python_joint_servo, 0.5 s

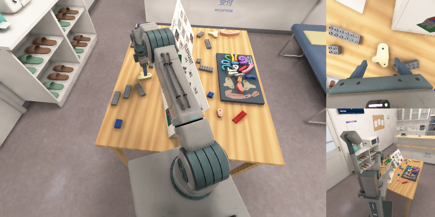R joints -3 67 2 57 -2 57 92, 733 46 71, -1 0 -100, -100 -6 1, 80. Torso joints 521. Base. Head -16 58. Camera -10 131 788, 51 -15 -85, -28 -96 0
arm.servo_j([-0.053, 1.166, 0.036, 0.991, -0.043, 0.995, 1.600])
arm.gripper.move(0.080)
torso.move(0.521)
base.move(0.000, 0.000, 0.000)
head.move(-0.279, 1.013)

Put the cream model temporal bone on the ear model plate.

arm.servo_j([-0.056, 1.201, 0.034, 0.969, -0.041, 0.977, 1.601])
